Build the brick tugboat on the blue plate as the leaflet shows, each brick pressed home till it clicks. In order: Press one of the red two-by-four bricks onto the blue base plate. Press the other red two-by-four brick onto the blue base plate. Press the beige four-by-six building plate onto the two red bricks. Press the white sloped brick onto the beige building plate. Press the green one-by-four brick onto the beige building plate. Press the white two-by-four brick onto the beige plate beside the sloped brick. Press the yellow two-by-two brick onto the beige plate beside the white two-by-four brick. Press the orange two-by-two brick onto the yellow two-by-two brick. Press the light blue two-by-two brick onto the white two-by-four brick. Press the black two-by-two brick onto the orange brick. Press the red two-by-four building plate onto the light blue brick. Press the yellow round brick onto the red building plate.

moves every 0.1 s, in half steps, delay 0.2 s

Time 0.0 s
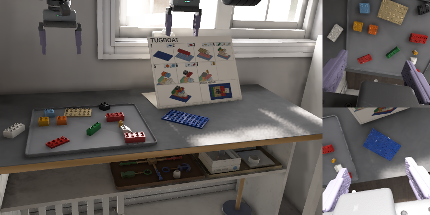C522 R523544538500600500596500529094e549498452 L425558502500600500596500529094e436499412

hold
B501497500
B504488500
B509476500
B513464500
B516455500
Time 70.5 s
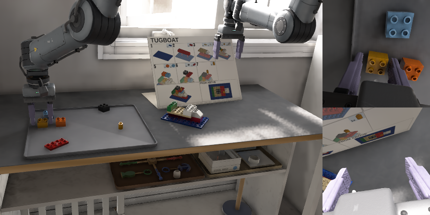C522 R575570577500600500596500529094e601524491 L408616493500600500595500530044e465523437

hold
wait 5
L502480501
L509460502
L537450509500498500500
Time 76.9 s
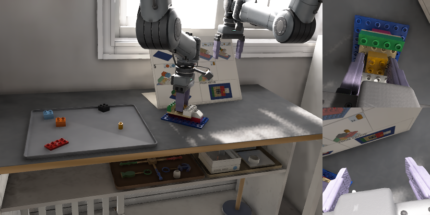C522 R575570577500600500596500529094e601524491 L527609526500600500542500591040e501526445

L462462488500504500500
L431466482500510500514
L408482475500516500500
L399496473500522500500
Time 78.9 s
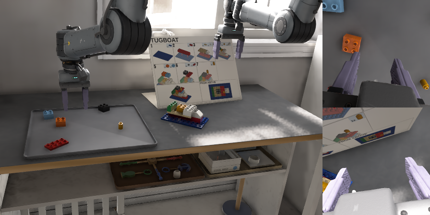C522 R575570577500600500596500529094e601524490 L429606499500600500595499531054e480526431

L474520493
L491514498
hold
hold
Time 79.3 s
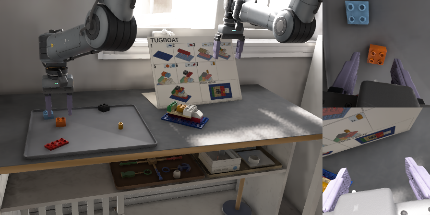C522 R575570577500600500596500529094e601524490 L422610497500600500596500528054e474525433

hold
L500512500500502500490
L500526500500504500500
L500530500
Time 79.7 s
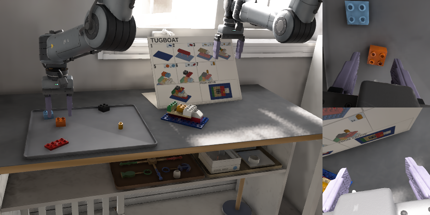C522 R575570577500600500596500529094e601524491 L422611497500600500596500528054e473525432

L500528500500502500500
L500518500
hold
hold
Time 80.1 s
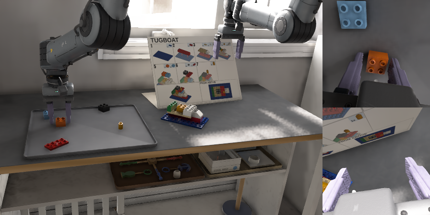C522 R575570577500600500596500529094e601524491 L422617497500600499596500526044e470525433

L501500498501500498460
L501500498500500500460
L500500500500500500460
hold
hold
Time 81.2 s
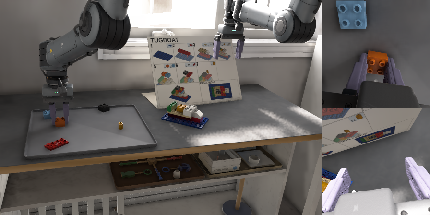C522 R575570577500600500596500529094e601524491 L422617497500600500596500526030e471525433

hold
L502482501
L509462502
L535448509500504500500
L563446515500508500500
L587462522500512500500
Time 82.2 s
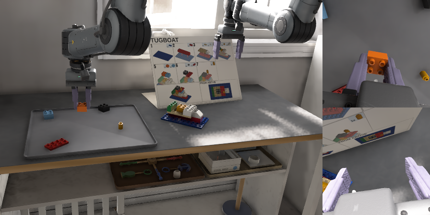C522 R575570577500600500596500529094e601524491 L443604503499600500599500515030e483526428

L604494530500522500500
L603492528501522498500
L603492528501520498500
L603492528500520500500
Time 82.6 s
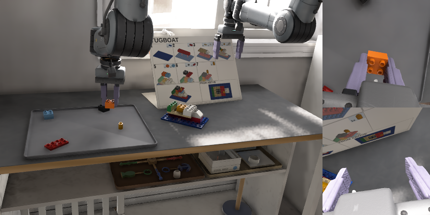C522 R575570577500600500596500529094e601524491 L469602510500600500600500496030e485526425

L603492528500522500500
L603492528500522497500
L604492527500522497500
L604492530500522500500
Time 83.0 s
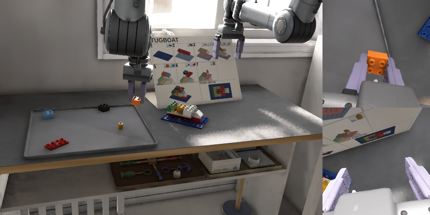C522 R575570577500600500596500529094e601524491 L491600516500600500598500480030e485527429

L603494528500520500500
L603496528500520500500
L600500526500518500500
L579508521501512498500
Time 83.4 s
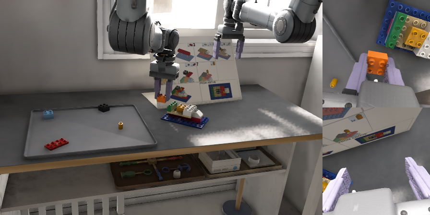C522 R575570577500600500596500529094e601524490 L514599522499600500593500464030e487527439

L556516514501506498500
L529516506
L509512502
L500508500
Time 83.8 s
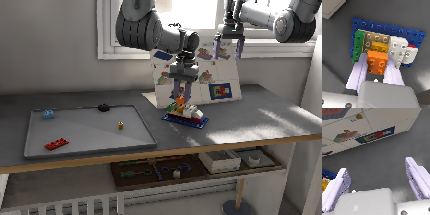C522 R575570577500600500596500529094e601524490 L528601526500600500591501459030e490526447

hold
hold
hold
L498506499
L498510499
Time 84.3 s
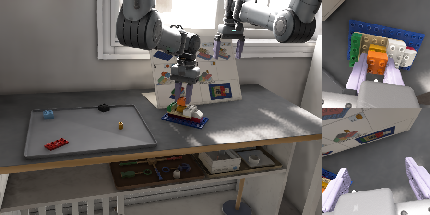C522 R575570577500600500596500529094e601524491 L528602526500600501591500459030e490526447

L500508500
L500506500
hold
hold
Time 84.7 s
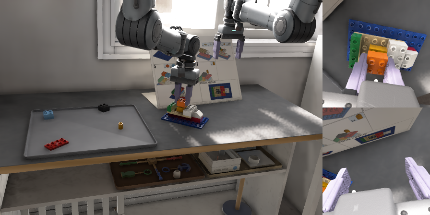C522 R575570577500600500596500529094e601524491 L527604525500600500591500459030e489526447

L500502500
L503502500
L501508498500502500500
L500514497
L498520496
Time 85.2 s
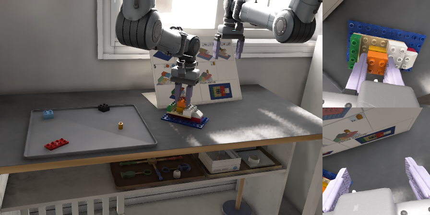C522 R575570577500600500596500529094e601524491 L528604526500600501591500459030e490526447

L497524495
L497524495
L497524495500500500500
hold
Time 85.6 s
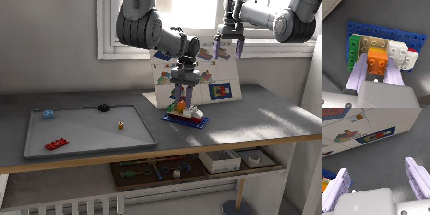C522 R575570577500600500596500529094e601524490 L528605526500600500591500458030e490526448

hold
L497512497
L497502497500500500510
L496500499
L497500500
hold
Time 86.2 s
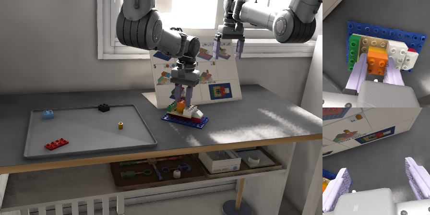C522 R575570577500600500596500529094e601524490 L528605525500600500591500458030e490526448

L502496501
L500480500
L493464499
L464462495500496500500
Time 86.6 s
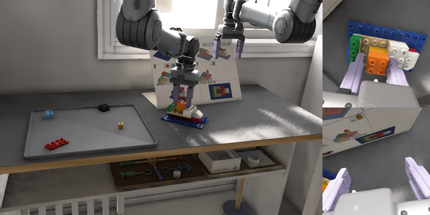C522 R575570577500600500596500529094e601524491 L527604525500600500591500458040e490526447

L431468491500492500514
L406484487500486500500
L397498487500480500500
L394506488499476502500
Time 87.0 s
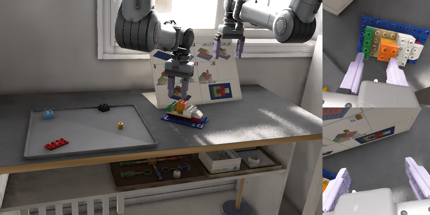C522 R575570577500600500596500529094e601524491 L517597524500600500593500462040e488527439

L394508488499476502500
L394510488500476500500
L394510488500474500500
L396508486500474500500
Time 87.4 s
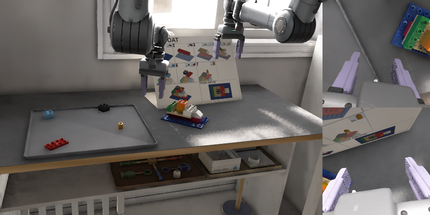C522 R575570577500600500596500529094e601524491 L493598521500600500598500479054e487527433

L394508488502476501500
L394510488500476503500
L393508486499476502500
L394508488500476500500
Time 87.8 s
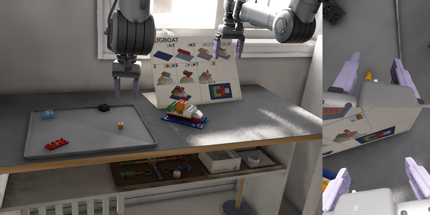C522 R575570577500600500596500529094e601524490 L470600518500600500600500498054e485527433

L394510488500476500500
L394508488500474503500
L394508488500474503500
L394508488500476500500
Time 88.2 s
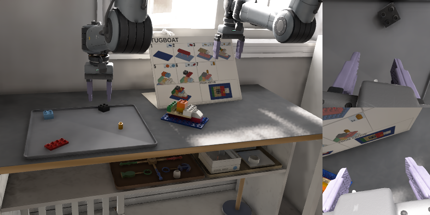C522 R575570577500600500596500529094e601524490 L446602515501600500599499517054e481526437

L394508488500476500500
L394510488500476500500
L400516487500480500500
L418520490499488502500e439482521
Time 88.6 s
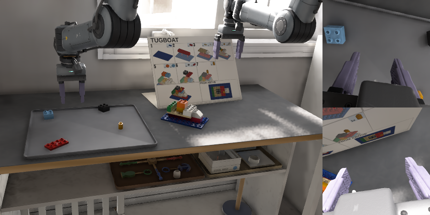C522 R575570577500600500596500529094e601524490 L423604512501600500594499535054e472524444

L443524493500494503500e448482514
L470522495
L493516499
L502508501500500500500
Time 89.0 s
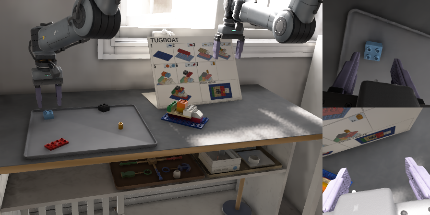C522 R575570577500600500596500529094e601524490 L407609510500600500590500543054e461521448

hold
hold
hold
L501512498500500500490
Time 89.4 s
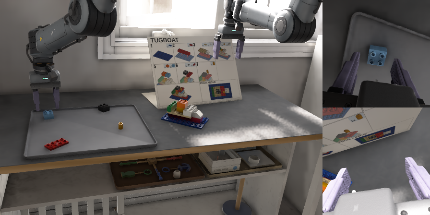C522 R575570577500600500596500529094e601524490 L407610510500600500590500543054e461521449

L501524498
L500530500
L500530500
L500518500
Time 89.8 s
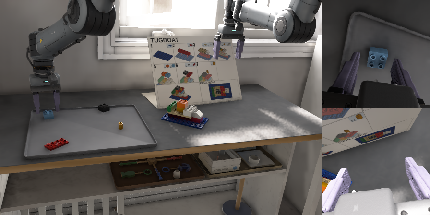C522 R575570577500600500596500529094e601524491 L407614510500600500590500543045e459520450

hold
hold
L500500500500500500460
L502500501500500500460
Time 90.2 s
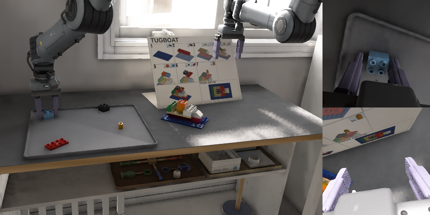C522 R575570577500600500596500529094e601524490 L407617510500600500590500543044e459519451

L500500500500500500469
hold
hold
hold
L502482501
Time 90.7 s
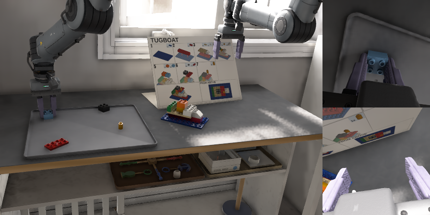C522 R575570577500600500596500529094e601524491 L407617510500600500590500543030e459519451

L509462502
L534450503500498500500
L563448504500494500500
L587460507500490500500
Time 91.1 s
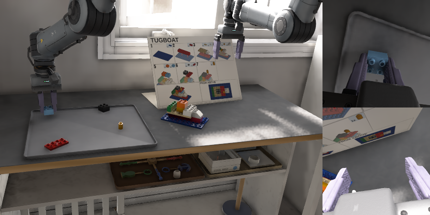C522 R575570577500600500596500529094e601524491 L410610511500600500590500544030e464522447

L598476509498486499500
L604486508498482499500
L606488510500482500500
L606490510500482500500
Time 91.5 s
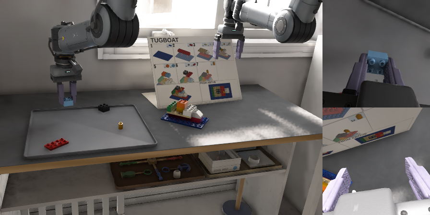C522 R575570577500600500596500529094e601524491 L430603512500600500585500553030e479526440

L606492510500482500500
L604492511501482498500
L603490510501482498500
L603490510500482500500
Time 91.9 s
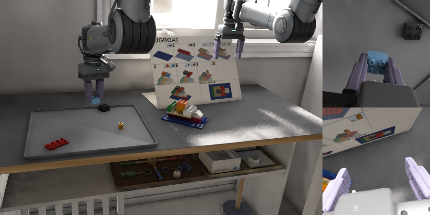C522 R575570577500600500596500529094e601524491 L451601514499600500578500563030e486527434

L604490508498482499500
L604490508498482499500
L603490510500482500500
L601492508500482500500
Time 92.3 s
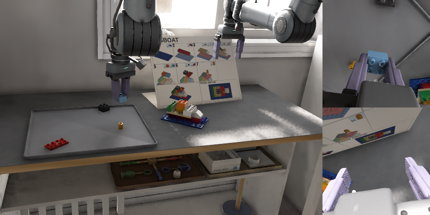C522 R575570577500600500596500529094e601524491 L477598517500600500567500574030e490527429

L603490510501484498500
L604490511501484498500
L604490508500482500500
L603490510500482500500
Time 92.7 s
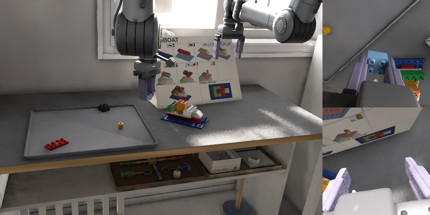C522 R575570577500600500596500529094e601524491 L500596519500600500557500582030e490527430

L603490510500482500500
L603492510498484499500
L598498509498486499500
L581506507501492498500
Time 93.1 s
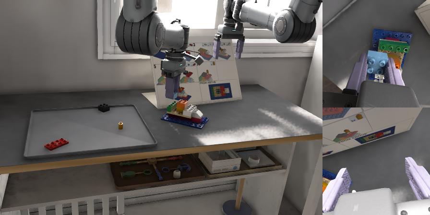C522 R575570577500600500596500529094e601524490 L522594521499600500545500589030e492527437

L556516506501496498500
L527518502
L510512501
L500506500
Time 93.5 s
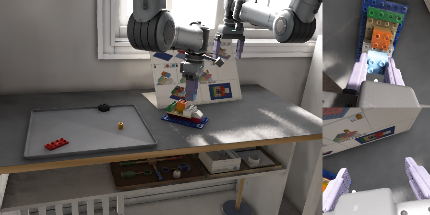C522 R575570577500600500596500529094e601524490 L535597522500600500541500591030e498526442

hold
hold
hold
L500512500
L500524500500502500500
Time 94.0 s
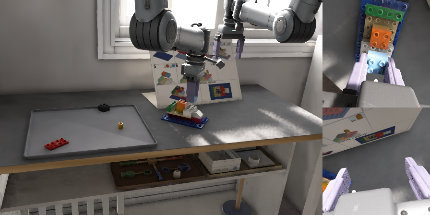C522 R575570577500600500596500529094e601524490 L535598522500600500541500591030e498526442

L500526500
L498524499
L497516500
L497508500
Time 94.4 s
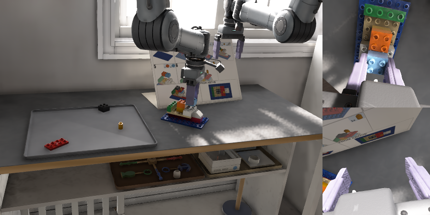C522 R575570577500600500596500529094e601524490 L535602522500600500542500591030e500526442

L499504502
hold
hold
L498508499
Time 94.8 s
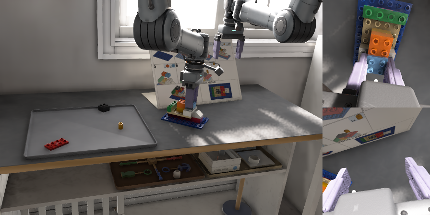C522 R575570577500600500596500529094e601524490 L535604522500600500542500591030e501526442

L500514497
L498520496
L497524495
hold
hold
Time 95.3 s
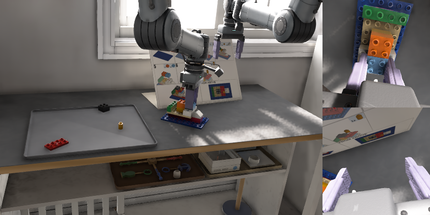C522 R575570577500600500596500529094e601524490 L535605522500600500542500591030e501525443

L498514496
L497502497500500500510
L497500497
hold
hold
